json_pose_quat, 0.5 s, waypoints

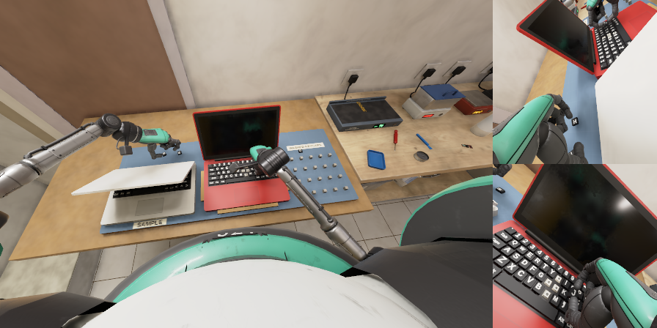R 402 -82 906, 1 0 -100, 100 7 1, 5, tips 17 32 107, 19 60 108, 6 44 64, -10 42 58, -22 41 52. L 504 262 907, -3 1 -100, -44 90 2, 27, tips 16 -18 107, 16 -77 108, 6 -43 74, -10 -41 66, -21 -39 59. Base. Head -7 58. Camera 72 -8 1465, 53 -6 -85, -11 -99 0
{"right": {"position": [0.402, -0.082, 0.906], "rotation": [0.004, 0.680, 0.733, 0.003], "gripper": 0.005, "thumb": [0.017, 0.032, 0.107], "index": [0.019, 0.060, 0.108], "middle": [0.006, 0.044, 0.064], "ring": [-0.010, 0.042, 0.058], "little": [-0.022, 0.041, 0.052]}, "left": {"position": [0.504, 0.262, 0.907], "rotation": [0.015, 0.227, -0.974, -0.008], "gripper": 0.027, "thumb": [0.016, -0.018, 0.107], "index": [0.016, -0.077, 0.108], "middle": [0.006, -0.043, 0.074], "ring": [-0.010, -0.041, 0.066], "little": [-0.021, -0.039, 0.059]}, "base": [0.000, 0.000, 0.000], "head": [-0.114, 1.004]}

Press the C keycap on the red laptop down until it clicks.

{"right": {"position": [0.400, -0.055, 0.896], "rotation": [0.006, 0.706, 0.708, 0.000], "gripper": 0.000, "thumb": [0.017, 0.035, 0.105], "index": [0.019, 0.055, 0.106], "middle": [0.006, 0.044, 0.065], "ring": [-0.011, 0.042, 0.057], "little": [-0.021, 0.041, 0.052]}, "left": {"position": [0.535, 0.301, 0.878], "rotation": [0.000, 0.279, -0.960, -0.002], "thumb": [0.015, -0.017, 0.107], "ring": [-0.010, -0.041, 0.065], "little": [-0.021, -0.039, 0.060]}, "head": [-0.113, 1.003]}
